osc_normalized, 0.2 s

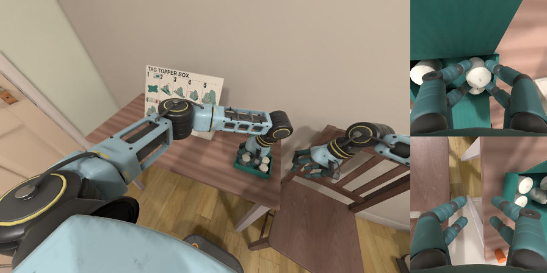R 528 -173 91, -2 26 -97, -7 96 26, 36, tips 19 -26 131, 19 26 131, -19 26 131, -19 -26 131. L 493 29 64, -2 23 -97, -6 97 23, 17, tips 19 16 130, 19 -17 130, -19 -16 130, -19 16 130. Base. Head 27 48. Camera 125 35 567, 59 31 -74, 46 -89 0

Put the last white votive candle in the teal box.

[0.000, 0.000, 0.000, 0.000, 0.000, 0.000, 0.37, 0.000, 0.000, 0.000, 0.000, 0.000, 0.000, 0.000, 0.000, 0.000, 0.000, 0.000, 0.000, -0.002, -0.002, -0.068, 0.000, 0.000, 0.000, 0.96, 0.000, 0.000, 0.000, 0.000, 0.000, 0.000, 0.000, 0.000, 0.000, 0.000, 0.000, 0.000, 0.000, 0.000, 0.000, 0.000, 0.000]
